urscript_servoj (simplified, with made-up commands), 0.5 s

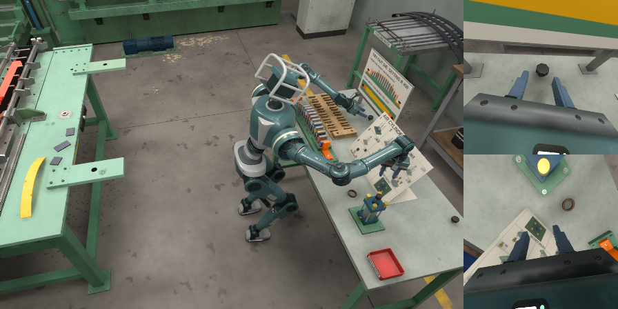R joints 125 66 -106 75 -81 109 -52, 453 -481 1053, -1 -1 -100, -87 49 0, 48. L joints 101 28 -122 81 -146 29 85, 703 121 904, 83 -23 -50, -26 -96 -1, 48. Torso joints 307. Base. Camera -471 -1259 2229, 14 67 -73, 98 -21 -1
right: servoj([2.1802, 1.1484, -1.8538, 1.3110, -1.4114, 1.9098, -0.9079])
right: rq_move(144)
left: servoj([1.7674, 0.4837, -2.1271, 1.4180, -2.5425, 0.5110, 1.4922])
left: rq_move(144)
set_torso([0.307])
set_base([0.000, 0.000, 0.0000])

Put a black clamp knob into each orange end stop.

left: servoj([1.6731, 0.3492, -2.1255, 1.1590, -2.4925, 0.4060, 1.4294])
set_base([0.000, 0.000, -0.0001])
